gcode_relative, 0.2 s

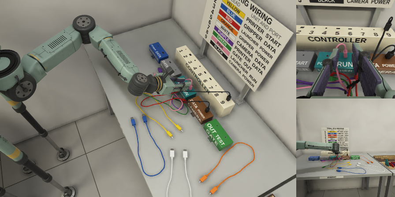R 881 -110 115, 89 11 -45, 13 -99 2, 28. Base. Camera 523 -655 896, 19 54 -82, 94 -33 0

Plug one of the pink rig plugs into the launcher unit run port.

G91 G1 X-8.2 Y3.6 Z31.6 A-1.9 B15.6 C4.1 S56.0
